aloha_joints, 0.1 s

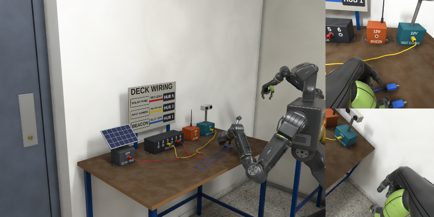R joints 143 88 -101 118 -87 94 -150, 360 -390 284, 0 1 -100, 100 0 0, 17, tips 15 24 124, 15 70 126, 7 44 74, -10 40 66, -21 39 60. L joints 22 30 -24 125 37 -74 63, 459 78 48, 5 -64 -77, -100 -9 0, 17, tips 15 -24 124, 15 -69 125, 6 -43 74, -10 -40 66, -22 -39 60. Torso joints 344. Base. Camera -268 1787 692, 57 -79 -23, -81 -59 0
[0.378, 0.527, -0.424, 2.185, 0.646, -1.292, 1.095, 0.18, 0.015, -0.024, 0.124, 0.015, -0.069, 0.125, 0.006, -0.043, 0.074, -0.010, -0.040, 0.066, -0.022, -0.039, 0.060, 2.496, 1.541, -1.756, 2.068, -1.512, 1.649, -2.611, 0.18, 0.015, 0.024, 0.124, 0.015, 0.070, 0.126, 0.007, 0.044, 0.074, -0.010, 0.040, 0.066, -0.021, 0.039, 0.060, 0.344, 0.000, 0.000, 0.000]

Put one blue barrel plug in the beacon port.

[0.382, 0.515, -0.434, 2.168, 0.640, -1.281, 1.088, 0.18, 0.015, -0.024, 0.124, 0.015, -0.069, 0.125, 0.006, -0.043, 0.074, -0.010, -0.041, 0.066, -0.021, -0.039, 0.060, 2.495, 1.541, -1.756, 2.067, -1.511, 1.648, -2.611, 0.18, 0.015, 0.025, 0.125, 0.015, 0.070, 0.126, 0.006, 0.044, 0.074, -0.010, 0.040, 0.066, -0.022, 0.039, 0.060, 0.344, 0.000, 0.000, 0.000]
